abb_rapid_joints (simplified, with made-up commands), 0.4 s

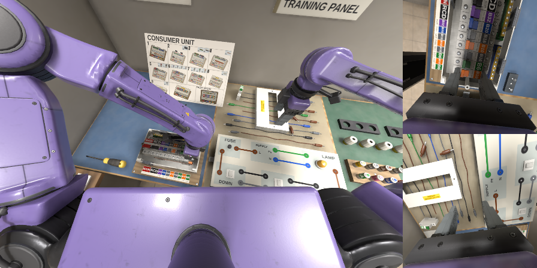R joints 142 74 45 126 -42 -107 1, 401 -298 191, 0 0 -100, -98 20 0, 57. L joints 129 7 56 129 -50 -70 19, 292 49 87, 4 21 -98, 98 -19 0, 44. Torso joints 773. Base. Head 0 64. Camera 112 1 618, 44 0 -90, -1 -100 0
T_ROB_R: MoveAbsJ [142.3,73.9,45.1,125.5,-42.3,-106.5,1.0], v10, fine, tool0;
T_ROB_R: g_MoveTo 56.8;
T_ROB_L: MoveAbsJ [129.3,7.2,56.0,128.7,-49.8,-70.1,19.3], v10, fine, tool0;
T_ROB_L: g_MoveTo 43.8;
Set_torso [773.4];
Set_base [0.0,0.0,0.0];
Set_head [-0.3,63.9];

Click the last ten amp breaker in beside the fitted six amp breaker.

T_ROB_R: MoveAbsJ [141.8,73.9,45.0,124.6,-42.8,-106.2,0.5], v10, fine, tool0;
T_ROB_L: MoveAbsJ [129.3,7.0,56.1,128.6,-49.8,-69.9,19.3], v10, fine, tool0;
T_ROB_L: g_MoveTo 33.8;
Set_base [0.1,0.0,0.0];
